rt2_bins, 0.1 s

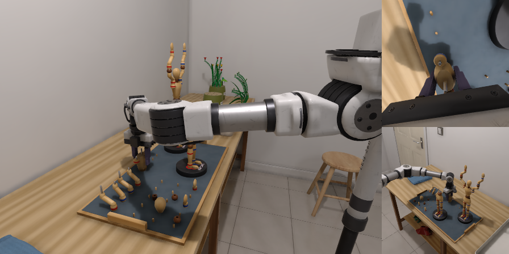R 834 -180 53, -1 -1 -100, -100 -1 1, 40. Base. Camera 395 523 486, 30 -89 -34, -94 -33 1

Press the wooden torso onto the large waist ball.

0 128 128 128 128 128 128 187 128 128 128
